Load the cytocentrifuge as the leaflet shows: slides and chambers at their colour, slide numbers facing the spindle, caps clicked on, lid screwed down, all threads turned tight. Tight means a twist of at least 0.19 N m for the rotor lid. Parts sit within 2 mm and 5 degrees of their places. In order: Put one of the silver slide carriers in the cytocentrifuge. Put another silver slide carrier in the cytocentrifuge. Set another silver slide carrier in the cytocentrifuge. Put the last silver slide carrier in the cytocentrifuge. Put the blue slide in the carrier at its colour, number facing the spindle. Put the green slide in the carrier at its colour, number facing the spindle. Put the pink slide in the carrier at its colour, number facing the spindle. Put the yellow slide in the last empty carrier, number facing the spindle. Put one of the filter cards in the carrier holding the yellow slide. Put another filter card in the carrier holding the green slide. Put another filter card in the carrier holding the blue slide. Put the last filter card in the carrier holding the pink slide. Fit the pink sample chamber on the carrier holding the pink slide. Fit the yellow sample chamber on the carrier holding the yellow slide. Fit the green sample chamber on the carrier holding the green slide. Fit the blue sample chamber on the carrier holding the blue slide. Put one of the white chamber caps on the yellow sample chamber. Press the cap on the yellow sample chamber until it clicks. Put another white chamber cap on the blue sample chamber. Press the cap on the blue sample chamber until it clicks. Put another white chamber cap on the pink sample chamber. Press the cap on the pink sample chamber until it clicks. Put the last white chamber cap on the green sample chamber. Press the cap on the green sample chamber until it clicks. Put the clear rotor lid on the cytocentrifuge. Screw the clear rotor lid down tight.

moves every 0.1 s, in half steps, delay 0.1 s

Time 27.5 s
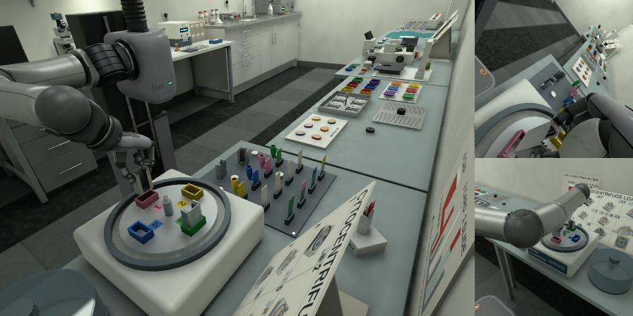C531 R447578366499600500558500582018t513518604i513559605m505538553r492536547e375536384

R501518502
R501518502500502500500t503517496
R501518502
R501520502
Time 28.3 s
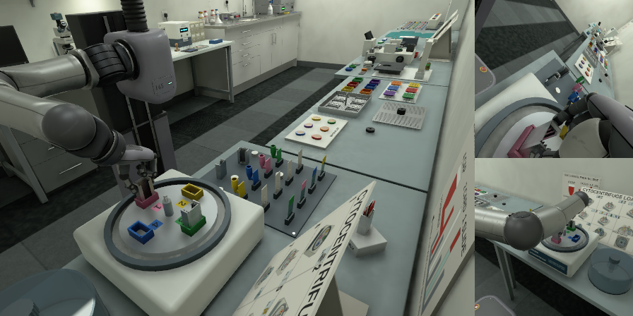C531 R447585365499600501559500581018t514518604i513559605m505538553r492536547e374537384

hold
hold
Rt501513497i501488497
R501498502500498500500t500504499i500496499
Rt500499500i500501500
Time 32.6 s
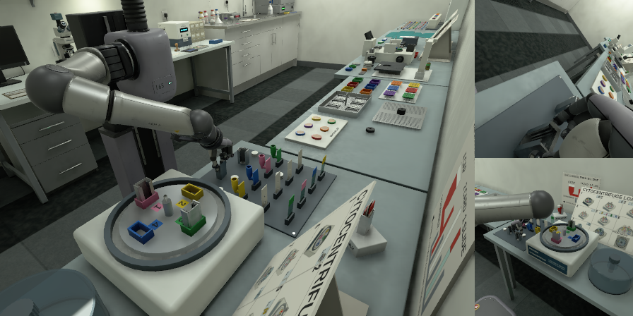C531 R483611423500600500546500589019t513516604i513561605m505537562r492534556e411536379

Rt501509499i501491498m500500498r500500498
Rt501516496i502485495m500500497
Rt501517496i502484495r500500497
R501496502t501519495i502483495m500500497
R501480502m500500497r500500498
R500460500r500500498
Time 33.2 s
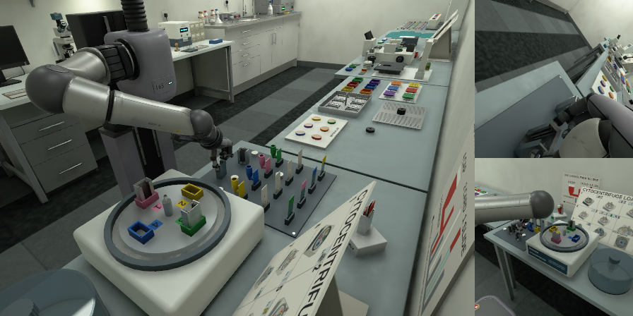C531 R483611423500600500546500589017t513517604i512559605m506537559r492534553e411536379

R498432494500504500500m500500497r500500498
R494410483500510500500
R484398457500528500500m500500498r500500498
R472398429500544500500i503482495m500500498r500500498
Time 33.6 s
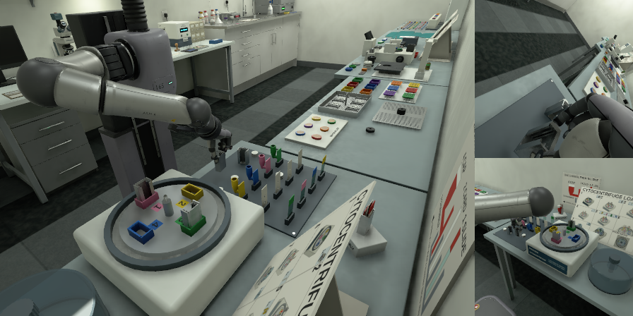C531 R482601421500600500548500588017t512518604i512559605m506537556r492534551e408532379

R461406406500558500500
R457414394501564502500m500501498r500501498e387510516
R455420389501568502500
R455424384501570502500
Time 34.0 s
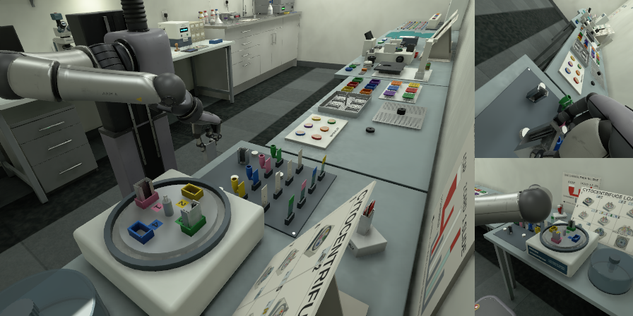C531 R477586409500600500569500573017t512518604i512559605m506537554r492534549e389529380

R456432380500574500500
R453442377500576500500r500501499
R451454373500578500500
R450464369501578502500
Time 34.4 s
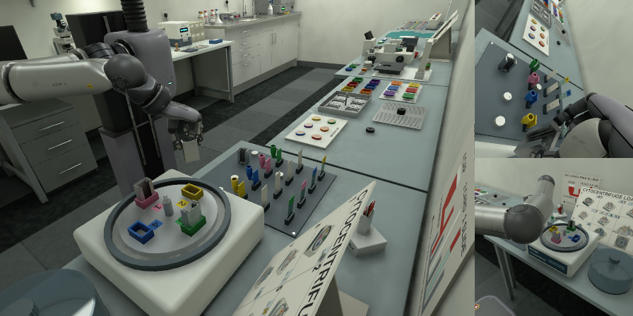C531 R469573386500600501595500532017t512518604i512559605m506538553r492535548e374534384

R449478367499580503500
R449488367499580503500
R450496369498580501500
R455504376498576501500
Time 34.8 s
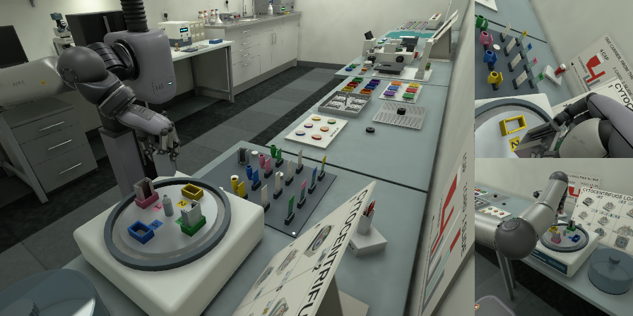C531 R460568363500600501599500485017t512518604i512559605m506538553r492536547e368539387

R463522399498562501500
R472542423498546501500
R483552455498528501500
R492548477
